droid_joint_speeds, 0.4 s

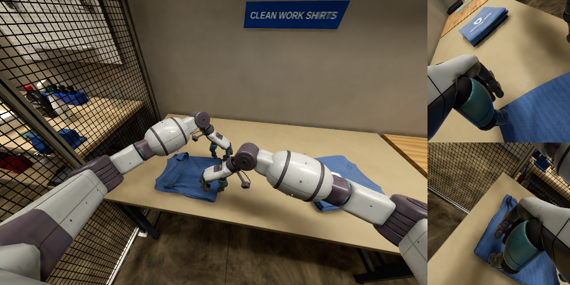R joints 75 35 -77 112 76 -56 -23, 528 78 74, 0 3 -100, -4 100 3, 32, tips 22 32 153, 30 85 154, 6 83 154. L joints 72 33 -56 85 85 -73 -51, 727 75 76, 0 2 -100, -2 100 3, 28, tips 22 -34 153, 30 -81 154, 6 -83 154. Torso joints 504. Base. Head 10 42. Camera 182 15 679, 73 13 -67, 17 -98 0

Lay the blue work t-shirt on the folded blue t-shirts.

[-0.11, 0.03, -0.01, -0.07, 0.02, 0.12, -0.15, 0.78, -0.001, -0.010, 0.005, 0.000, 0.002, 0.003, 0.000, 0.005, 0.002, -0.04, -0.05, -0.06, -0.06, -0.10, 0.04, -0.04, 0.76, 0.000, 0.016, 0.003, 0.000, -0.011, 0.003, 0.000, -0.004, 0.002, 0.000, 0.000, 0.000, 0.000, 0.00, 0.00]
